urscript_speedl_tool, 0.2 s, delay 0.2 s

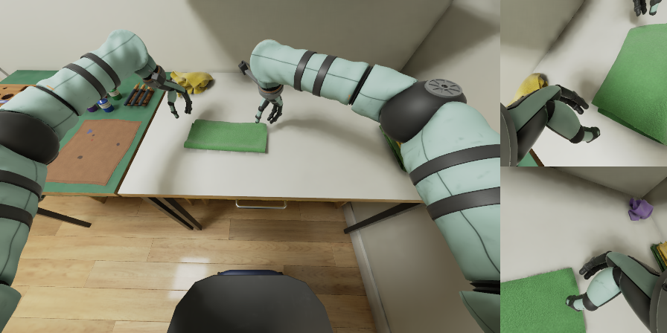R 48 385 428, -34 93 -14, 78 37 51, 43, tips 13 11 104, 18 67 105, 3 68 106. L -232 385 461, 0 94 -35, -48 -30 -82, 37, tips 13 -15 104, 18 -64 106, 3 -64 105. Base. Head 0 41. Camera 1223, 0 85 53, 100 0 0

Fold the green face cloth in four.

speedl(in_tool([0.000, 0.005, -0.029, 0.00, 0.00, 0.00]), a=5) # right
rq_move(119) # right
set_thumb([0.000, 0.000, 0.000]) # right
set_index([0.000, 0.000, 0.000]) # right
set_middle([0.000, 0.000, 0.000]) # right
speedl(in_tool([-0.003, 0.008, -0.023, 0.00, 0.00, 0.00]), a=5) # left
rq_move(140) # left
set_thumb([0.000, 0.000, 0.000]) # left
set_index([0.000, 0.000, 0.000]) # left
set_middle([0.000, 0.000, 0.000]) # left
set_base([0.000, 0.000, 0.00])
set_head([0.00, 0.00])
